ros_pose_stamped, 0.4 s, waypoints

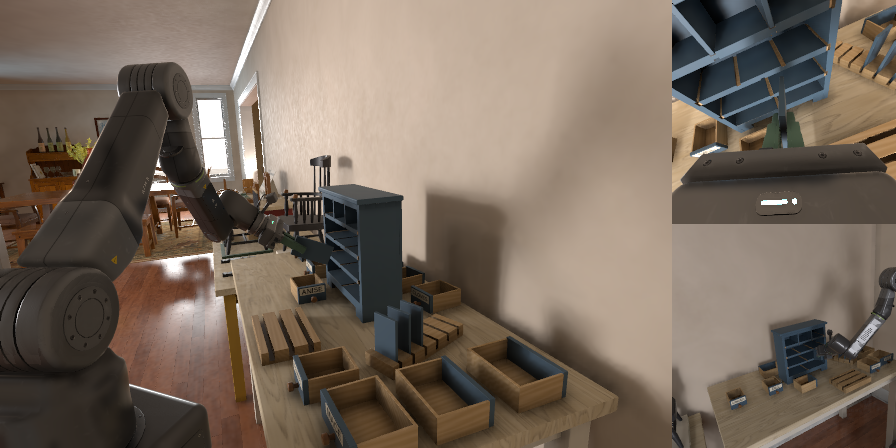R 57 649 970, 69 44 -57, 43 -89 -17, 7. Base. Camera 533 -231 1252, -38 90 -21, 93 38 -4
pose: {position: {x: 0.0570, y: 0.6494, z: 0.9697}, orientation: {x: -0.873, y: -0.160, z: -0.426, w: 0.177}}
gripper: {position: 0.0074}
base: {forward: 0.0000, left: 0.0000, turn_left: 0.000}

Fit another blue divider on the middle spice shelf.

pose: {position: {x: 0.0188, y: 0.6925, z: 0.9882}, orientation: {x: -0.776, y: -0.277, z: -0.531, w: 0.199}}
gripper: {position: 0.0004}
base: {forward: -0.0001, left: 0.0001, turn_left: 0.000}
